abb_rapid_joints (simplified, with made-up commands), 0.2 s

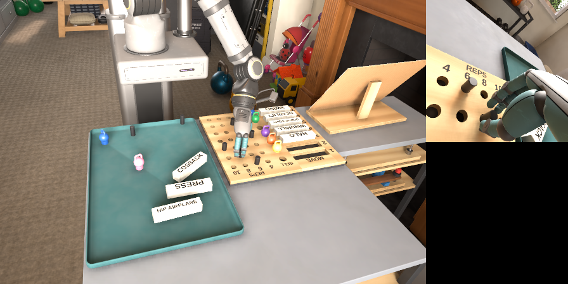R joints -15 54 23 100 87 -48 -44, 501 191 39, 6 1 -100, 87 -50 5, 19, tips 12 22 105, 18 52 105, 3 54 106. Torso joints 515. Base. Camera 1096 -95 548, -76 26 -60, 29 96 5
MoveAbsJ [-15.4,53.7,22.7,100.1,87.2,-48.4,-44.1], v10, fine, tool0;
g_MoveTo 18.7;
Set_thumb [11.7,21.8,104.6];
Set_index [18.0,51.8,105.4];
Set_middle [3.2,54.4,105.7];
Set_torso [515.3];
Set_base [0.0,0.0,0.0];

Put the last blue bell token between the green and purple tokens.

g_MoveTo 21.0;
Set_thumb [12.6,22.7,104.6];
Set_index [18.0,56.2,105.5];
Set_middle [3.2,55.7,105.7];
Set_base [-0.1,0.0,0.0];
